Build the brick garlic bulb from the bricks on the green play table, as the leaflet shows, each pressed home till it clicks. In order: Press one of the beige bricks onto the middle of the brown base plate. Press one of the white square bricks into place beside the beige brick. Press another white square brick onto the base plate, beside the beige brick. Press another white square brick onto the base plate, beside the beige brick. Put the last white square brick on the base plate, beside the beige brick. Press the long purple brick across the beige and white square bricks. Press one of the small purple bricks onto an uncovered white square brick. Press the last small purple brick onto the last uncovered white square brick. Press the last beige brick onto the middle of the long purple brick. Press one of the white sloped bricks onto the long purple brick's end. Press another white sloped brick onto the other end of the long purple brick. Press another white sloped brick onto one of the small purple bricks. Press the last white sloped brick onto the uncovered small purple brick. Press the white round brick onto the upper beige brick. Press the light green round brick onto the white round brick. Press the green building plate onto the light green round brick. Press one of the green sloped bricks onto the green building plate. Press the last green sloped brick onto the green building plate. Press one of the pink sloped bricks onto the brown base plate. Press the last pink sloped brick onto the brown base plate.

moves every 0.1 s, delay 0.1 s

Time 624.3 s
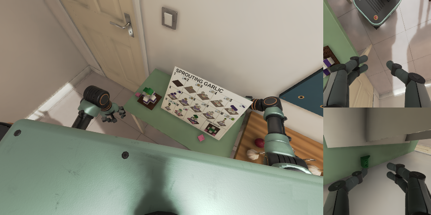C565 R604678347452571551429434524043t500469645i512530646m488530646e599614249 L438665314500600500414500448041t500530646i512471647m488472646e407618241

R494499504
hold
hold
hold
hold
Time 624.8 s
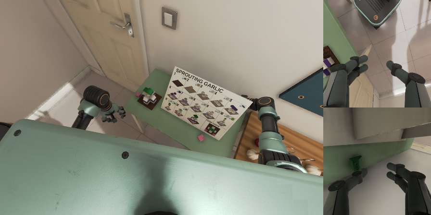C565 R600679351450567555431431522043t500469645i512530646m488530646e597615250 L438665314500600500414500448041t500530646i512471647m488472646e407618241

hold
R500499499
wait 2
R498503500
R495507500
R494510500
R497509500
R499507499
